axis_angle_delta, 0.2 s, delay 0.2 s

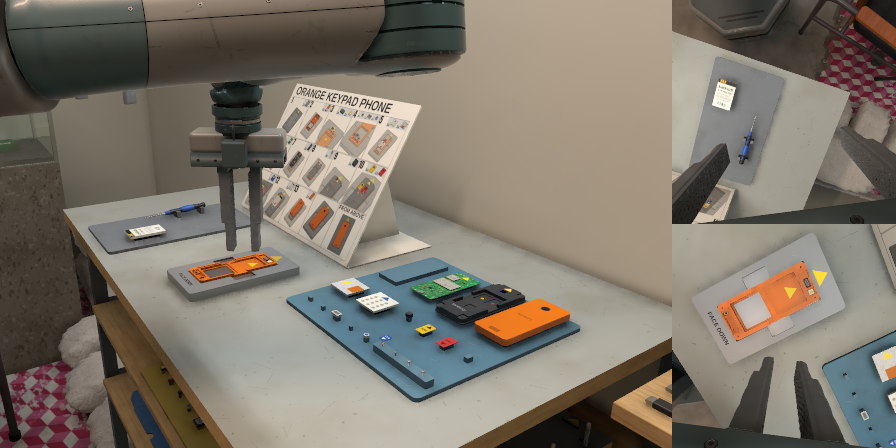R 459 -287 90, 0 1 -100, 47 -88 0, 25. L 612 166 259, 0 0 -100, 0 100 0, 128. Base. Camera -183 -810 402, 82 47 -33, 50 -87 0

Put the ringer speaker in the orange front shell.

right position: -0.4 -11.2 -0.3; rotation: -0.01 0.01 -1.00 38.1
left position: 0.0 0.0 0.0
base: 0.0 0.0 0.0
